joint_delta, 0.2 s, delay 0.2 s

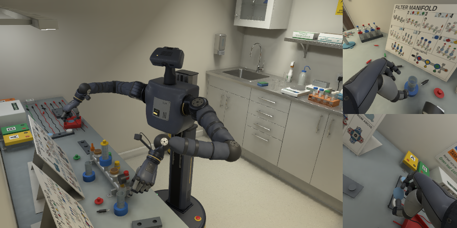R joints 123 109 -114 124 -114 70 -147, 402 -488 100, 2 0 -100, 97 -26 2, 18, tips 16 24 106, 17 70 108, 6 43 68, -10 41 61, -22 40 55. L joints 61 60 -56 109 43 -69 98, 622 279 114, 35 -42 -84, -77 -64 0, 32, tips 15 -15 124, 15 -79 126, 7 -43 74, -10 -40 66, -21 -39 59. Torso joints 636. Base. Camera 1217 929 793, -73 -57 -38, -63 78 4

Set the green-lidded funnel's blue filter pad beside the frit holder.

R481546456444482419432485t500503499i500497499m500500500r500500500l500500500 L499500500500499501500500t500500500i500500500m500500500r500500500l500500500 B500500500
